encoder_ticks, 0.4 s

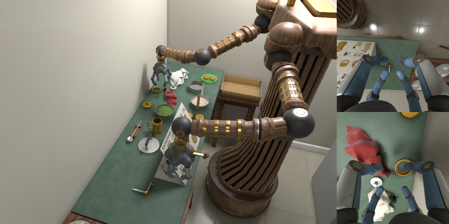R joints -34 69 98 74 -71 -77 9, 767 -290 109, 0 0 -100, 60 -80 0, 87, tips 0 -53 178, 53 0 179, 0 53 179, -53 0 179. L joints 95 89 -98 97 88 -82 -48, 498 720 304, 0 0 -100, -64 77 0, 40, tips 0 30 179, 29 0 179, 0 -30 179, -29 0 179. Torso joints 506. Base. Camera 445 1410 1246, 12 -75 -65, -99 -16 1
1661,2832,3162,2895,1238,1171,2149,87,0,-53,178,53,0,179,0,53,179,-53,0,179,3128,3059,932,3150,3045,1117,1504,40,0,30,179,29,0,179,0,-30,179,-29,0,179,506,0,0,2048

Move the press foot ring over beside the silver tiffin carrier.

1743,2806,3137,2733,1231,1210,2226,87,0,-53,179,54,0,179,0,54,179,-54,0,179,3128,3059,932,3150,3045,1117,1505,40,0,30,179,30,0,179,0,-29,179,-30,0,179,506,0,0,2048
